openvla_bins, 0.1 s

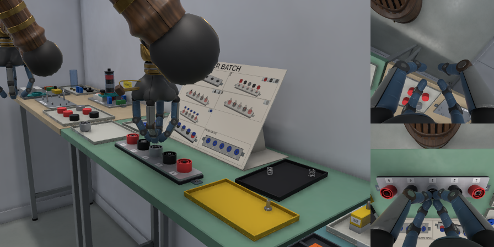R -83 36 1010, -1 97 26, 15 -25 96, 11, tips 0 -15 178, 15 0 178, 0 15 178, -14 0 178. L -670 -118 1375, -1 97 25, -93 9 -35, 47, tips 0 33 179, 33 0 179, 0 -34 179, -34 0 179. Base. Camera 371, 1 -97 -26

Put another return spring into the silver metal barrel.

128 128 128 128 128 128 0 128 128 128 128 128 128 128 128 128 128 128 128 128 128 128 128 128 128 62 128 128 128 128 128 128 128 128 128 128 128 128 128 128 128
